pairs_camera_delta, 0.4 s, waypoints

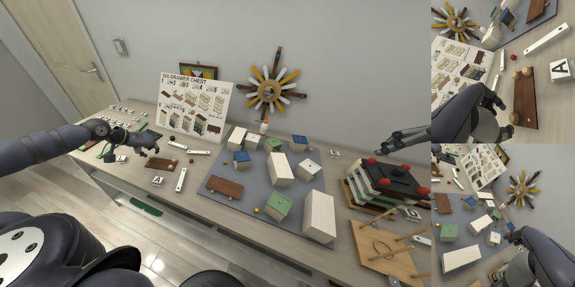R 372 54 265, 0 75 67, -22 -65 73, 96, tips 15 -12 123, 21 106 124, 4 106 125, -13 107 122, -28 104 102. L -287 44 638, -8 54 84, -92 29 -27, 18, tips 15 -24 125, 15 -70 126, 6 -43 74, -10 -40 66, -21 -39 59. Base. Head 22 42. Camera 497, 0 -75 -66

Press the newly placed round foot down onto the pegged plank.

R: position x=-1 y=+0 z=-1 thumb thumb_x=+0 thumb_y=+0 thumb_z=+0 ring ring_x=+0 ring_y=+0 ring_z=+0 | L: position x=+0 y=+1 z=+1 rotation rx=-0.4 ry=-0.2 rz=+0.2 grip=-9 thumb thumb_x=+0 thumb_y=-6 thumb_z=+0 index index_x=+0 index_y=+8 index_z=+0 middle middle_x=+0 middle_y=+0 middle_z=+0 little little_x=+1 little_y=+0 little_z=+0 | base forward=+0 left=+0 turn_left=+0.0 | head pan=-0.1 tilt=+0.0
